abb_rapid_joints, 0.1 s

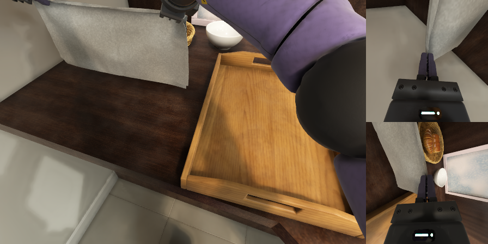R joints 110 -18 -78 40 -116 52 -36, 523 200 221, 70 48 -53, 62 -3 79, 2. L joints 97 57 -38 44 -127 71 -106, 496 511 221, 74 26 -62, -63 -5 -77, 2. Torso joints 291. Camera 132 31 350, 62 22 -75, 34 -94 0
T_ROB_R: MoveAbsJ [109.7,-18.5,-78.4,40.1,-115.6,51.8,-36.2], vmax, fine, tool0;
T_ROB_R: g_MoveTo 1.5;
T_ROB_L: MoveAbsJ [96.6,57.3,-37.5,44.0,-127.1,71.4,-105.7], vmax, fine, tool0;
T_ROB_L: g_MoveTo 1.8;
Set_torso [290.8];

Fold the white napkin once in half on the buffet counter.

T_ROB_R: MoveAbsJ [109.4,-18.0,-78.4,41.0,-115.3,52.1,-36.4], vmax, fine, tool0;
T_ROB_R: g_MoveTo 1.2;
T_ROB_L: MoveAbsJ [95.1,58.2,-36.8,44.9,-125.5,71.3,-106.4], vmax, fine, tool0;
T_ROB_L: g_MoveTo 0.0;
